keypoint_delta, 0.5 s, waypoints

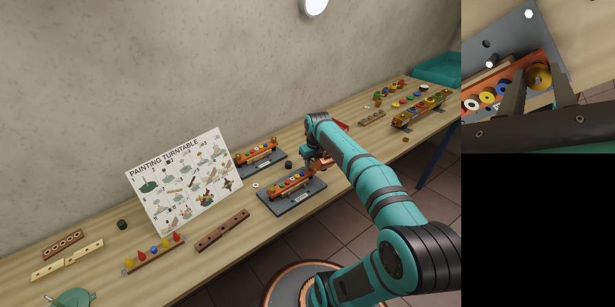R 275 748 772, 0 100 0, 96 0 27, 30. Base. Camera 840, -7 64 77, 99 11 0

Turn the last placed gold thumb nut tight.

R501501500496500479502500521 B500500500
